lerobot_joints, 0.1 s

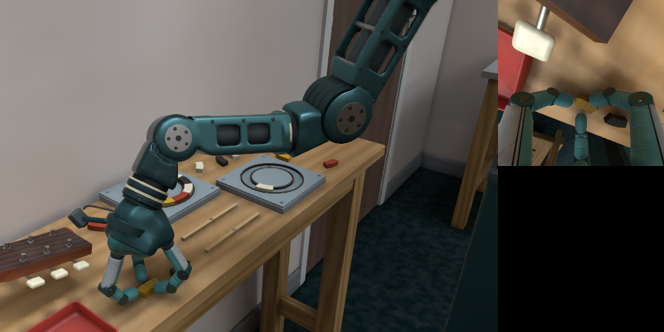R joints -53 19 75 22 -60 144, 336 398 8, 1 0 -100, -11 -99 0, 28, tips 0 -22 136, 20 11 137, -20 11 136. Torso joints 771. Base. Camera -85 801 508, 46 -77 -45, -85 -53 3
{"j1.pos": -53.0, "j2.pos": 19.5, "j3.pos": 74.6, "j4.pos": 21.9, "j5.pos": -60.0, "j6.pos": 144.2, "grip.pos": 19, "thumb_x.pos": 0.0, "thumb_y.pos": -21.9, "thumb_z.pos": 136.2, "index_x.pos": 19.6, "index_y.pos": 11.3, "index_z.pos": 136.5, "middle_x.pos": -19.8, "middle_y.pos": 11.5, "middle_z.pos": 135.9, "t1.pos": 771.1, "forward.pos": 0.0, "left.pos": 0.0, "turn_left.pos": 0.0}

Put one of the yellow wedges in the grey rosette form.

{"j1.pos": -53.0, "j2.pos": 19.5, "j3.pos": 73.6, "j4.pos": 22.1, "j5.pos": -59.1, "j6.pos": 143.7, "grip.pos": 14, "thumb_x.pos": 0.0, "thumb_y.pos": -18.9, "thumb_z.pos": 136.2, "index_x.pos": 15.6, "index_y.pos": 8.3, "index_z.pos": 136.5, "middle_x.pos": -15.8, "middle_y.pos": 9.4, "middle_z.pos": 135.9, "t1.pos": 771.1, "forward.pos": 0.1, "left.pos": 0.0, "turn_left.pos": 0.0}
